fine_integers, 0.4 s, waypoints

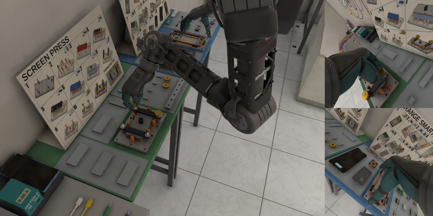R 158 -339 91, 0 0 -100, 100 0 0, 96, tips 15 -12 123, 21 106 124, 4 106 125, -13 107 122. L 310 112 76, -1 -1 -100, -51 -86 1, 17, tips 15 -30 124, 24 -63 126, 6 -61 125, -10 -43 55. Base. Camera 83 781 801, 13 -67 -73, -98 -21 2
15792,-33926,9101,-22195,-22188,13,9600,1499,-1206,12306,2110,10568,12423,397,10635,12531,-1253,10672,12161,30996,11158,7568,30173,-8308,-98,1689,1494,-3026,12436,2352,-6294,12591,647,-6136,12504,-997,-4279,5534,0,0,0

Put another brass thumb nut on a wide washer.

15789,-33925,9100,-22194,-22188,14,9600,1492,-1200,12307,2112,10562,12425,393,10631,12533,-1256,10666,12164,30971,11233,7173,30176,-8303,-102,156,1683,-4657,11887,2178,-5227,12269,614,-5491,12179,-992,-4199,5581,-2,-23,-3
